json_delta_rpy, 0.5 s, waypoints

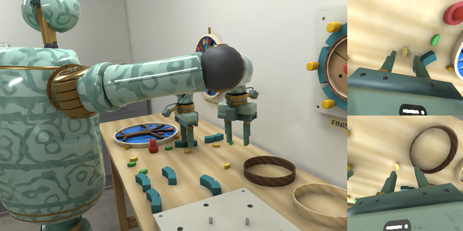R 509 -302 101, 1 -1 -100, 28 -96 1, 48. L 475 -80 47, 0 1 -100, 24 97 1, 48. Base. Camera -104 -859 416, 54 80 -26, 81 -58 -8

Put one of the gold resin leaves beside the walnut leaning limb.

{"left": {"position": {"x": -0.8, "y": 1.2, "z": -29.1}, "rotation": {"roll": -0.4, "pitch": 0.0, "yaw": 0.5}, "grip": 0.27}, "base": {"forward": 0.0, "left": -0.1, "turn_left": 0.0}}
